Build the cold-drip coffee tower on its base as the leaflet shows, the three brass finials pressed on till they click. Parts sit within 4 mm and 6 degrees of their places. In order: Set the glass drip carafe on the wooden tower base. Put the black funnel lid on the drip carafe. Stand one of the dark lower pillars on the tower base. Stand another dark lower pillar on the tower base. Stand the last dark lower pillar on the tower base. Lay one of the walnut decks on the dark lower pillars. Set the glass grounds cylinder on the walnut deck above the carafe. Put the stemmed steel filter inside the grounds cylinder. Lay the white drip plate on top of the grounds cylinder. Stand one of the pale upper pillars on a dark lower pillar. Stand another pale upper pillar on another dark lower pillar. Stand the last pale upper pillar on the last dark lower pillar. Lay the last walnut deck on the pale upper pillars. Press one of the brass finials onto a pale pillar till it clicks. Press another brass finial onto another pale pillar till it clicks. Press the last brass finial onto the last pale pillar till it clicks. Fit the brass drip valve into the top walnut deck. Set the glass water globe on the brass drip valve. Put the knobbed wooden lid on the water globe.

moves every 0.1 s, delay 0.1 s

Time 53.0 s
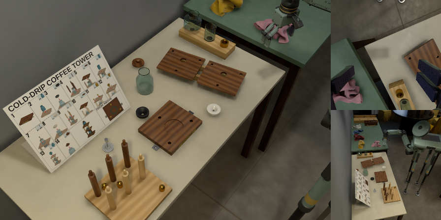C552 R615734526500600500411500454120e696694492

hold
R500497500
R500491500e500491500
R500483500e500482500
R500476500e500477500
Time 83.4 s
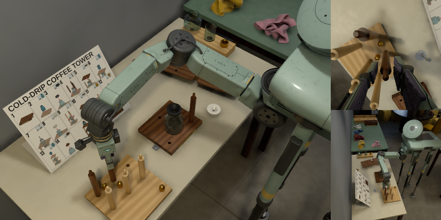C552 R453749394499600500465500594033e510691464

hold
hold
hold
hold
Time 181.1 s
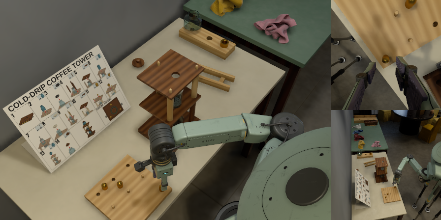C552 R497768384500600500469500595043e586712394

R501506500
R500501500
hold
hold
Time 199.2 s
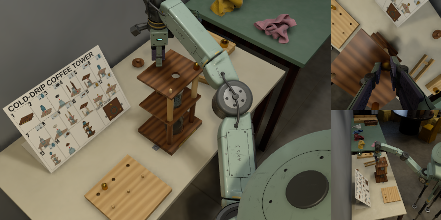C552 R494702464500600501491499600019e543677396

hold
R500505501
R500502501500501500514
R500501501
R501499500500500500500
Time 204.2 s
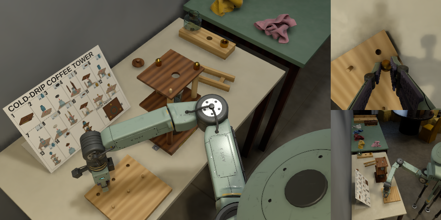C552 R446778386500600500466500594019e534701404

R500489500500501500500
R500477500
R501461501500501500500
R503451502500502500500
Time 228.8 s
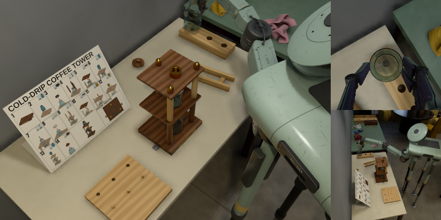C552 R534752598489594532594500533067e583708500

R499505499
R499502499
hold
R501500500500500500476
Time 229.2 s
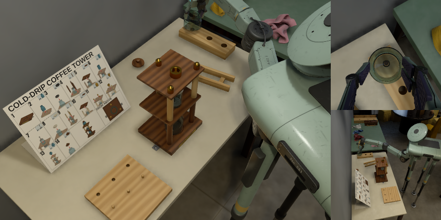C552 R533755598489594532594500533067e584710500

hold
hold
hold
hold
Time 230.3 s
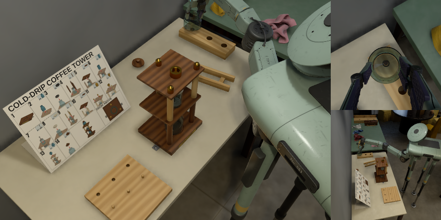C552 R534755598489594532594500533055e584710500

hold
hold
hold
R500491500
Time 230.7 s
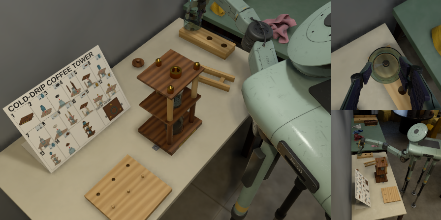C552 R534755598488594532594500533055e584710500

R500480500501499500500
R499470498501498500500
R498464494500496500500
R495458482500493500500
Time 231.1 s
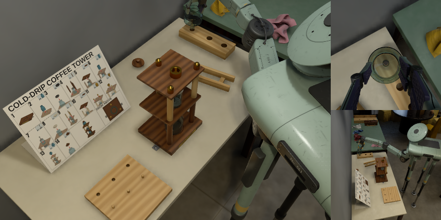C552 R534746598488594532594500535055e584706500

R492453470500489500500
R491454459500487500500
R490459453499486501500
R490464449499484500500e528490494
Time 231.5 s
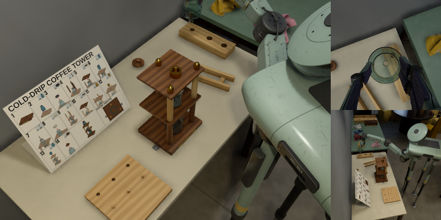C552 R530727584483594531587499550055e593698498

R491464446499483500500
R493467445499482500500
R494467443499481500500
R496469444499481500500
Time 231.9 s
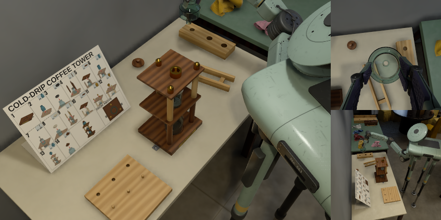C552 R526713561476594525571499570055e604693495

R497468444499481500500
R499469445499481500500
R501469444499480500500
R502469443499480500500
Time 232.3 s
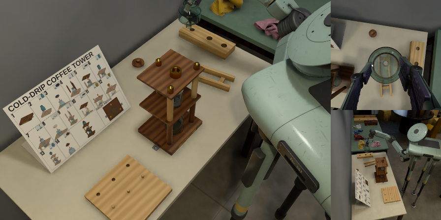C552 R525699537470594518549499587055e612689491

R503469443499480500500
R502470443499480500500
R501470441499480500500e507482489
R500472440499480500500e504481490
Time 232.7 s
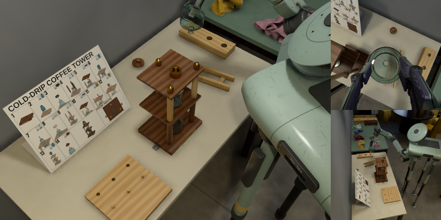C552 R526686512467594508521499598055e615684488

R498474441499481500500e497486494
R493477441499482500500
R489481440499483500500
R484484440499484500500
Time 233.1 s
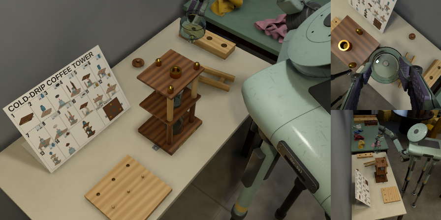C552 R524676487466594499494499600055e615677485

R481487441499485500500
R477491442499486500500e469490504
R476496449499488501500e467493505
R479500462499491501500
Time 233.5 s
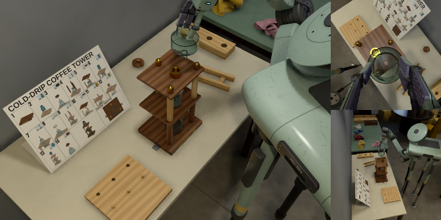C552 R515671462468594491473500596055e604671485

R485504474499494500500
R493503487
hold
R500499500
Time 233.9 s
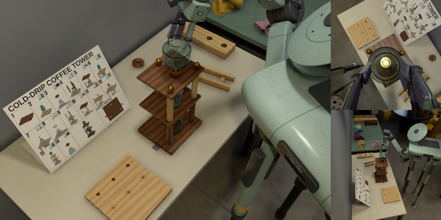C552 R510673453469594488466500594055e596669486

hold
hold
R499501500
R499503499
R499504499
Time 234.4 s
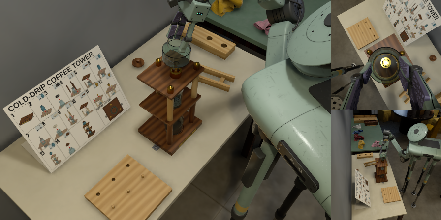C552 R509673453468594488466500594055e596669486

R499505500
R500505501
R501505501
R501505500
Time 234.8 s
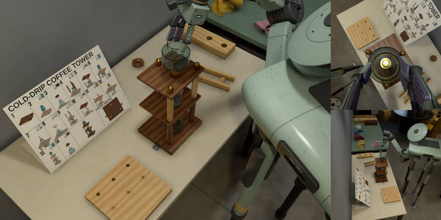C552 R509675453468594488466500594055e597671487

R500505499
R500505500
R500505500
R500505500
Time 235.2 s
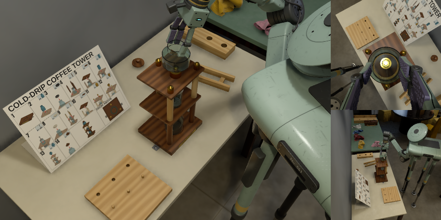C552 R509678453468594488466500594055e597672487

R500505500500500500513
R500503500
hold
hold
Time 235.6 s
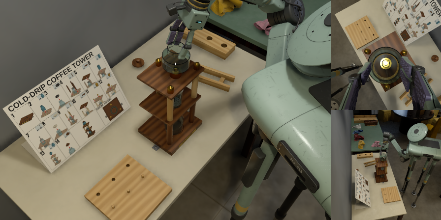C552 R509679452468594488466500594065e598673488

hold
hold
R500488500
R500477501
R499472504
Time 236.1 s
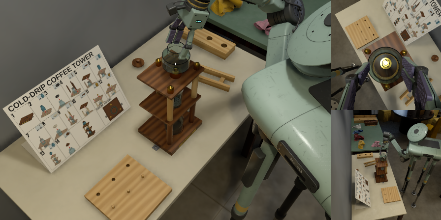C552 R509678453468594488467500594068e597672487

R497473512
R493481528500501500500
R489492543500502500496
R485506554500502500500
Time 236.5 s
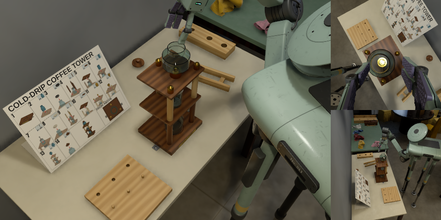C552 R508667459468594488467501594068e594667485

R483517556501503500495
R481527554501503500500
R479534549501503500496
R478541546501504500500
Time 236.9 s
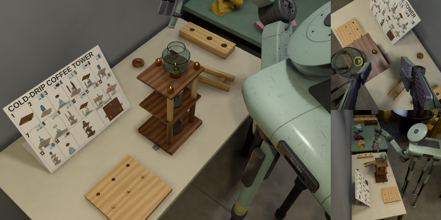C552 R501672482468594489470501595062e590672488

R477543541501504500497
R477545540501503500500
R476547540501503500496
R476546540501504500500
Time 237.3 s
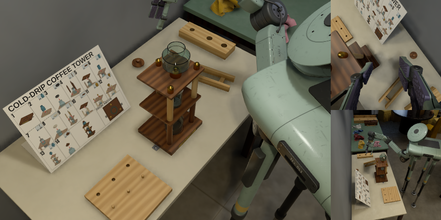C552 R492690501469595491475501597056e586682493

R476544541501504500496
R476542543501504501500
R477541544501504501497
R479542544501504500500
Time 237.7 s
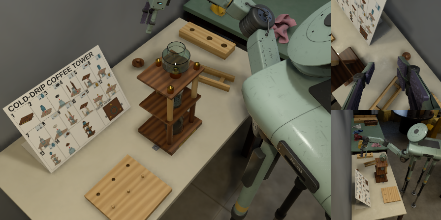C552 R482709519469595493480501598049e578690496

R481544542501504500500
R482549539501504500500
R484554534501503500500
R488557527502503500500
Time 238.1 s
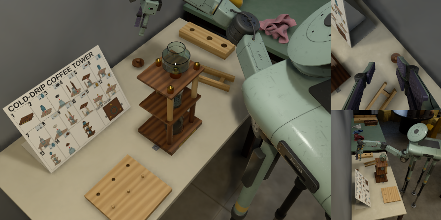C552 R474728537469595494485502599046e567699497

R491560522502503500497
R493561516501503501500
R494559511501503501500
R496551506501502500500
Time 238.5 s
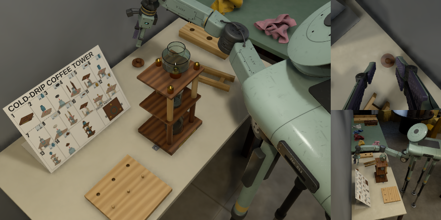C552 R470754547469595496489501599043e562710498

R498540502
R500526500500501500500
R500516500
hold
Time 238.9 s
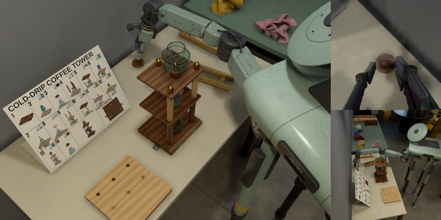C552 R469772548470595497491500600043e561719498

R500502500
hold
hold
R499506499500500500495
R498512497500500500490
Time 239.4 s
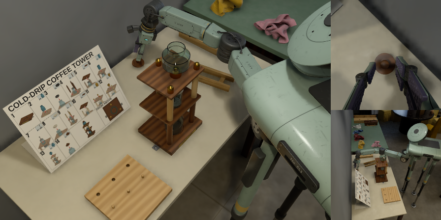C552 R469773548469595497492500600043e561720498

R498515497
R499513499
R500508500
R500503500
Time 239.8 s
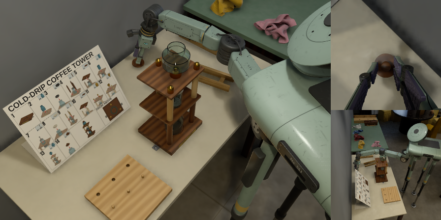C552 R468779548470595497492500600033e561723498

hold
R500500500500500500476
hold
hold
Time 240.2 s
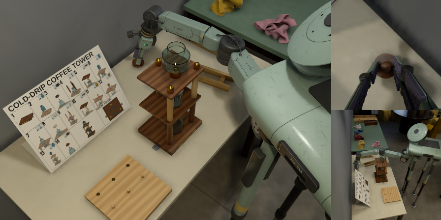C552 R468780548469595497492500600032e561723498

hold
hold
hold
hold
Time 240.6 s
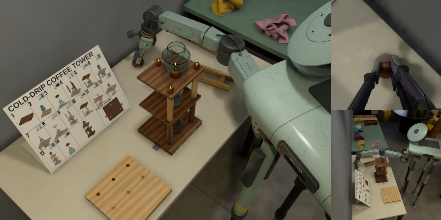C552 R468780548469595497492500600020e561723498

hold
R500487500
R500473499
R499458498500499500500
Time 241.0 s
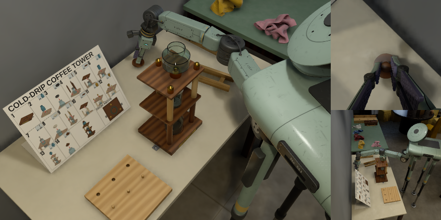C552 R468778548469595497492500600020e561722498

R499448496500498500500
R498440492500498500500
R497438487500498500500
R496440481500497500500
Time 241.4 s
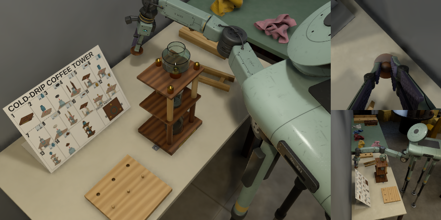C552 R468756546469595497490500599020e561711498

R495443476500497500500e495475496
R495446470500497500500
R496448464499497500500
R498450460499497500500
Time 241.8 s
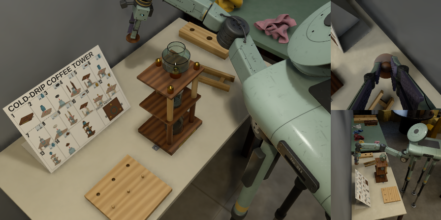C552 R466731535469595496486499599020e560700496

R500452459499497500500
R503452459499496500500
R506452459500496499500
R509451460500496499500
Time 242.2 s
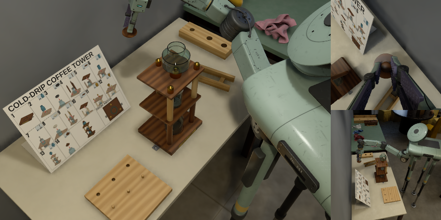C552 R466709518469595494481500598020e562689493

R512452461499497500500
R516452462499497500500
R519453463499497500500
R523454460499496500500
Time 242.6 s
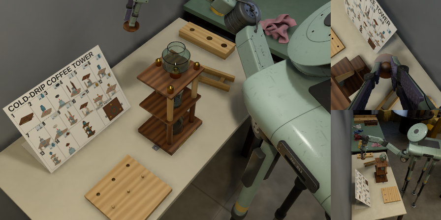C552 R471689501470595493476500597020e564678489

R527459460499496500500
R530466459499497500500
R534472457499497499500
R539480455499497499500
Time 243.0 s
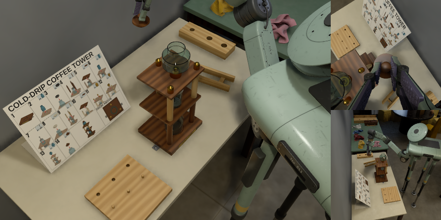C552 R482670483470595491471500596020e571669486

R542488454499497499500
R542497456499498500500
R540503458499498500500e526505503
R531506468
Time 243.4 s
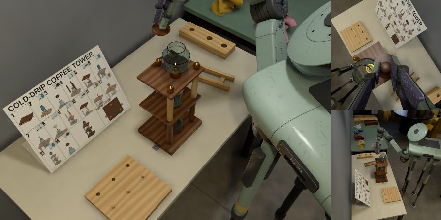C552 R499665463470595491468499595020e584666485

R522507478499499499500
R512505489
hold
hold
